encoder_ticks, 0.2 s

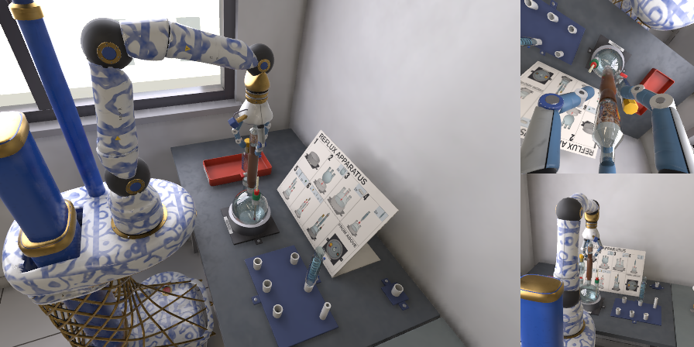R joints -17 -1 -17 107 0 73 -90, 414 2 344, 1 0 -100, -1 100 0, 45, tips 0 -30 147, 26 15 146, -27 15 146. Torso joints 533. Camera 138 -691 881, 30 69 -65, 94 -35 7
1850,2037,1857,3266,2044,2883,1025,45,0,-30,147,26,15,146,-27,15,146,533

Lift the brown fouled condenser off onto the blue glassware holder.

1850,2039,1857,3269,2045,2878,1024,40,0,-26,147,24,14,146,-24,14,146,533
